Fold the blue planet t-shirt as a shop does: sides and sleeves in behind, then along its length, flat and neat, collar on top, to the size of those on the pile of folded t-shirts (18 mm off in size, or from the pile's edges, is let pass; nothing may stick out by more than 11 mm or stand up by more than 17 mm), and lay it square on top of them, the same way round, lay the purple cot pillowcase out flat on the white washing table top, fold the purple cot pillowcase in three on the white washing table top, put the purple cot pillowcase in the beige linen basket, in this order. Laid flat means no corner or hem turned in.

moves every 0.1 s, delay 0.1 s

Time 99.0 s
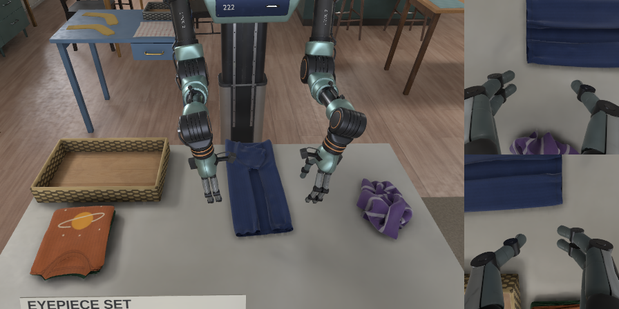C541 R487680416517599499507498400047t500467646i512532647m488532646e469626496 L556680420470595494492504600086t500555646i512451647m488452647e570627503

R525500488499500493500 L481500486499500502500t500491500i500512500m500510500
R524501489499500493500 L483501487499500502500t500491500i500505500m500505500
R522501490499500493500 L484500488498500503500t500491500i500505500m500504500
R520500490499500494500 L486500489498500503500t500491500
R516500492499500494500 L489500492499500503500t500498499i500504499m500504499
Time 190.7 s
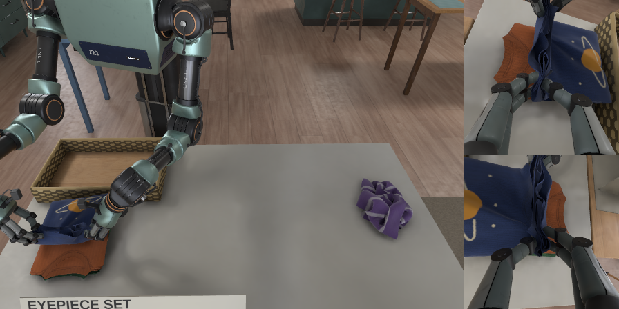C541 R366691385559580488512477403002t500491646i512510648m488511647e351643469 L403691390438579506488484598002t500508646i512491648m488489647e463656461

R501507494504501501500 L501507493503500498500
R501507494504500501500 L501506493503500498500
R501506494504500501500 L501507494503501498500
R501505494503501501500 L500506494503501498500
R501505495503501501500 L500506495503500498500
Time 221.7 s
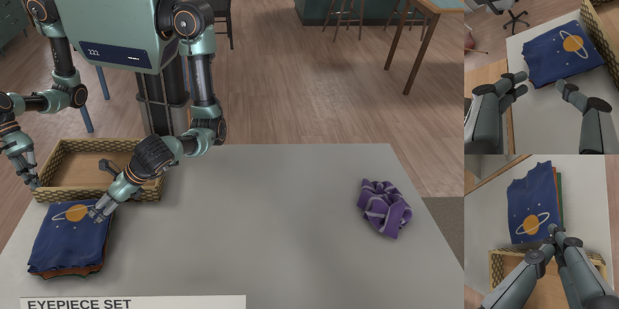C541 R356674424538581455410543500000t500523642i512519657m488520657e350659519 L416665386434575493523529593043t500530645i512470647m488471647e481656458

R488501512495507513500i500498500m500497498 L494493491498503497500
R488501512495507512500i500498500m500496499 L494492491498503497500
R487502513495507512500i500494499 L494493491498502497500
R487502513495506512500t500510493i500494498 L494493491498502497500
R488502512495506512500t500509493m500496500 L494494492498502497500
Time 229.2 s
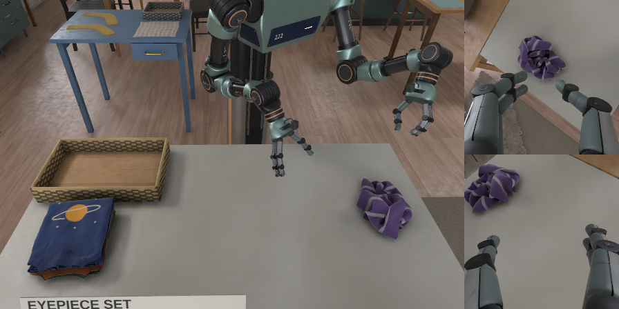C541 R547678444541577450423500436126t500425645i512574647m488574647e484654538 L639659461470582452453531583043t500530645i512470647m488471647e618650549

B514499434
B512499443
B510499456
B506499471
B503500486
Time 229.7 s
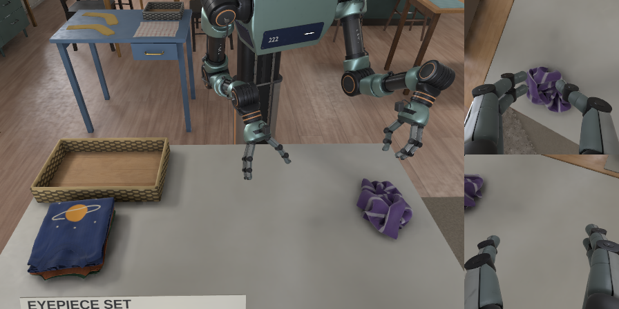C541 R526678439530577443412500453126t500425645i512574647m488574647e484654544 L619659436461583459471531591043t500530645i512470647m488471647e617650526

hold
hold
hold
hold
hold
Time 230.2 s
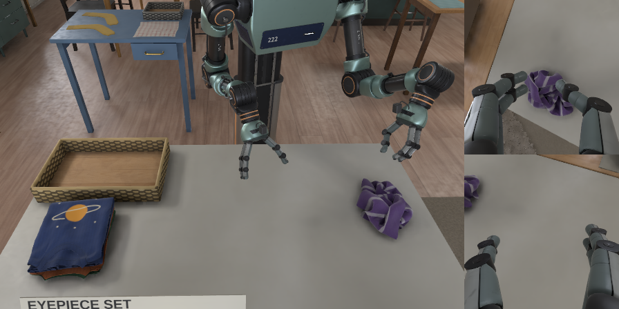C541 R525677439529577443411500455126t500425645i512574647m488574647e484654545 L618659435460582460472531591043t500530645i512470647m488471647e617650523

hold
hold
hold
R500499499499497501500t500508500i500492499m500492500 L500501504500498500500t500496500i500505500m500505500
R500499496499494503500t500512500i500488499m500488500 L501504506500497500500
R500500494499491504500t500512500i500490499m500488500 L501505508500496500500t500499500i500501500m500501500
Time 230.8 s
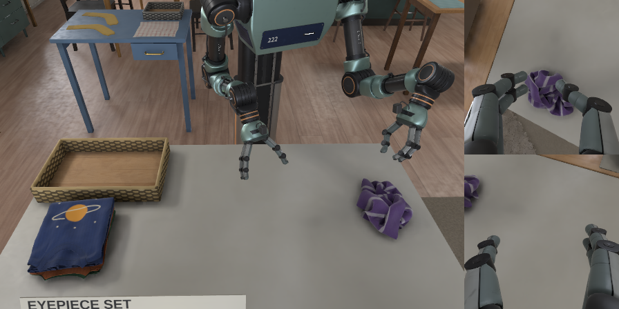C541 R525678438529577443412499453126t500427646i512572647m488572647e483654544 L618659435461582459471531591041t500530645i512471647m488472647e617650523

R500500494499490504500t500509500i500489500m500489500 L501506509501495500500t500496499i500503499m500503499
R500499493498489504500t500507500i500488500m500489500 L502506510501494500500t500498500i500501500m500501500
R500499493498488504500t500506500i500488500m500489500 L502507511501494500500t500496499i500504499m500504499
R501499492498488505500t500506500i500489500m500489500 L502507511500494500500t500492498i500507498m500507498
R501500492498487506500t500506500i500488500m500489500 L502508511500494500500t500500501i500500501m500499500
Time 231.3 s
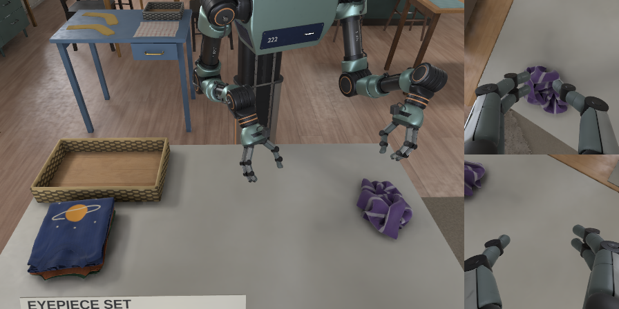C541 R526678435534578446421492439094t500442646i512553647m488553647e475655535 L619663439464583457463530588032t500525645i512475646m488476646e616653529

R501499491498486506500t500507500i500488500m500489500 L503509511501493501500i500498501m500498501
R501499491498486505500t500508500i500488500m500488500 L503509511501493501500
R501499490498486505500t500509500i500488500m500488500 L502509512501493500500
R501499490497485506500t500509500i500495500m500495500 L502509512500492500500t500501500
R501499490497484507500t500509500i500495500m500495500 L502510511500492500500
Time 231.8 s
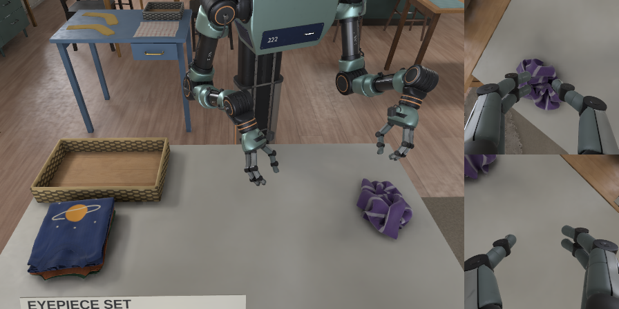C541 R526678430538579452440482422067t500453646i512536647m488537647e468656524 L621667444469583454452528583032t500525646i512476647m488476647e615656538

R501499489497483507500t500509500i500497500m500497500 L502511511501492500500
R502500489498483507500t500500499i500498500m500498500 L501511511501492500500
R501500489498483507500t500504499i500494499m500494499 L501511510501491501500
R502499488497483507500t500505500i500499500m500499500 L501511510501491501500
R501499488497483507500t500505500 L501511509501491500500
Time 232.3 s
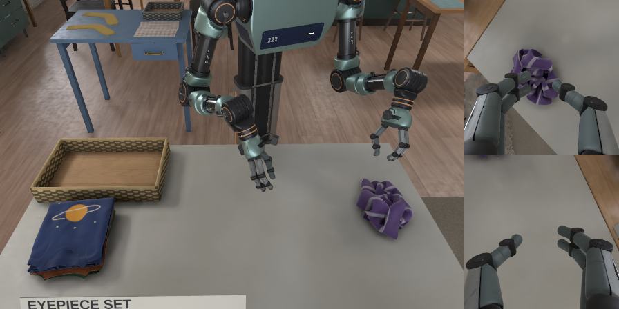C541 R527678424541582460467473410054t500461645i512531647m488532647e465656512 L622673449475584451440527576032t500525646i512476647m488476647e612658546

R502499489497483507500t500505500m500501500 L500511508501491500500
R502499489497483507500 L500511507501491500500
R502499488497482507500t500502500 L499512507501492500500
R502499488498482507500 L499512506500494500500
R502499489498483507500 L499512506500494500500
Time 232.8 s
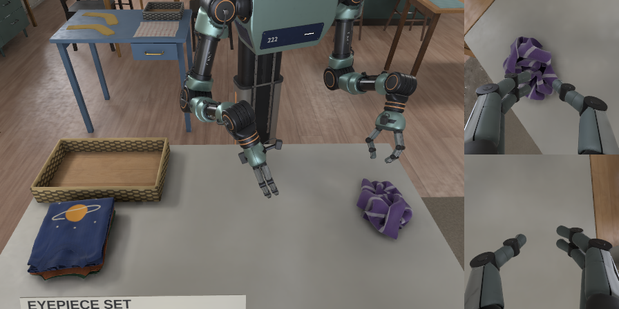C541 R528678418541586469501466406046t500468645i512531647m488531647e468656501 L622680453483584449429525566032t500525646i512476647m488476647e607659552

R502499489497483507500 L499512506500494500500
R502499489497483507500 L500511506501494500500
R502499488497483507500 L500511506501494500500
R502499489497484507500 L499511505500495500500
R502499490497484507500 L499511505500495500500
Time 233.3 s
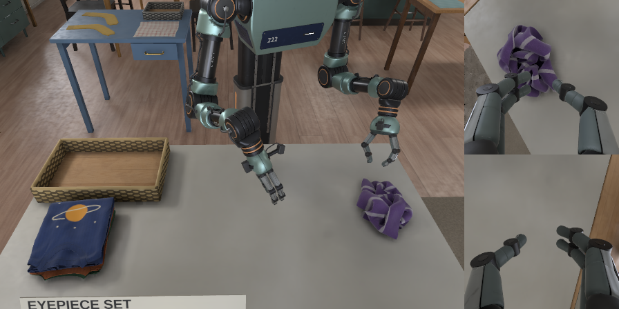C541 R529678411539589477533464413046t500468645i512531647m488531647e474655491 L622686456488585449423525558032t500525646i512476647m488476647e602660557

R502499490498484507500 L499511505501495501500
R502499489498484507500 L499511505501494501500
R502499490498485506500 L499511504500495500500
R501499491497486506500 L499510504500495500500
R501499491497486506500 L499509503500495500500
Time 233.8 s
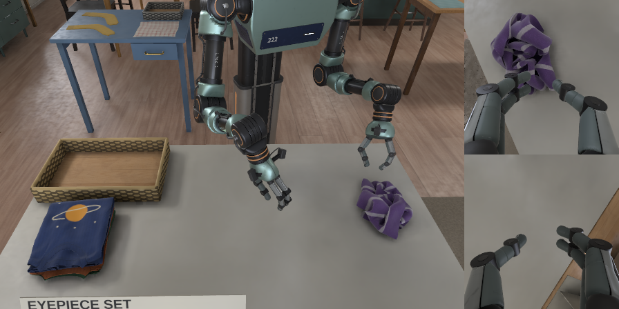C541 R530679406533593484560466428046t500468645i512531647m488531647e482653484 L622692457492585449417523551032t500525646i512476647m488476647e598660560

R501499492498487506500 L499509503500495500500
R502499492498488505500 L499508502500496500500
R502499493498489505500 L499508502501496500500
R501499493498489505500 L499507501501496500500
R501499494498490504500 L499507502500497500500
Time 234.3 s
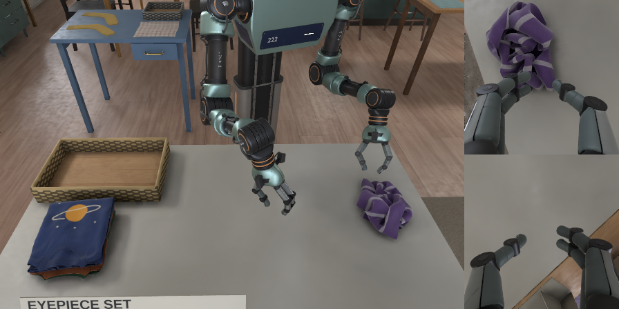C541 R531679401527595488578470445046t500468645i512531647m488531647e487651478 L621697458496586449413523545032t500525646i512476647m488476647e594659561

R501499495498491504500 L499506502500497500500
R501499496499492503500 L499505501500497500500
R501498498499495502500 L499503501
R500499499
hold
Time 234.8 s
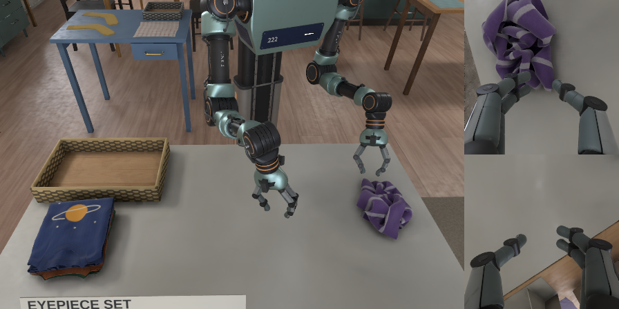C541 R531679398523597489587474458046t500468645i512531647m488531647e491649475 L621700458499586449411523540032t500525646i512476647m488476647e591659561

hold
L499502500
L498505499
L497508498
L497509498
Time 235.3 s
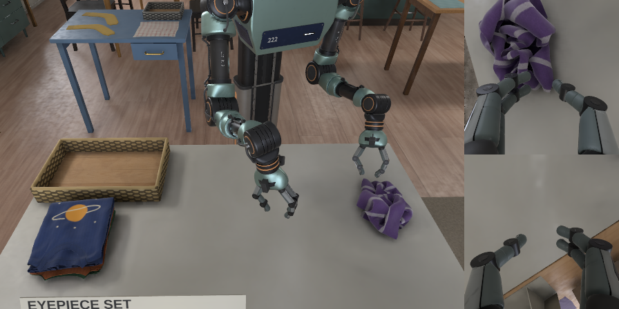C541 R531679398523597489587474458046t500468645i512531647m488531647e491649475 L620702458499586449411523540032t500525646i512476647m488476647e591659561

L497510498
L497510498
L497510499
L498508499
L499507499
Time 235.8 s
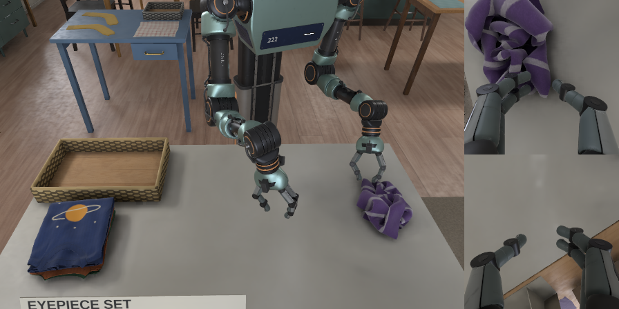C541 R531679398523597489587474458046t500468645i512531647m488531647e491649475 L619707457499586449411523540032t500525646i512476647m488476647e589659560

L499506499
L500505499
L499505500
L500503500
L500503500
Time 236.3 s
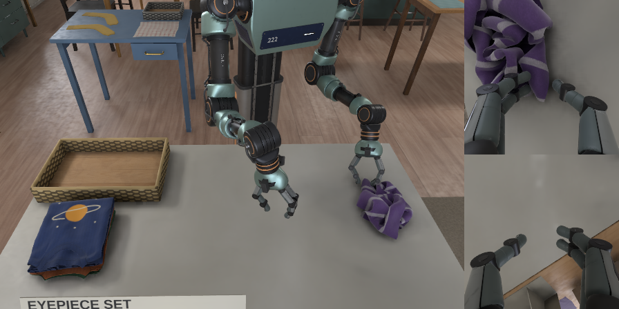C541 R531679398523597489587474458046t500468645i512531647m488531647e491649475 L618711456499586449411523540032t500525646i512476647m488476647e589659559

L500502500
hold
hold
L501501501t500495500i500505500m500505500
hold
L502501500i500505500m500505500
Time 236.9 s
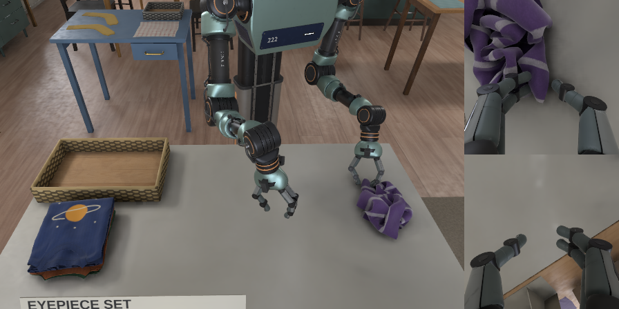C541 R531679398523597489587474458046t500468645i512531647m488531647e491649475 L619711456499586449411522540028t500523645i512477647m488478647e589659559

Lt500496500i500505500m500505500
Lt500496500i500505500m500505500
L501500500t500496500i500505500m500505500
L502500500t500496500i500505500m500505500
Lt500496501i500505500m500505500
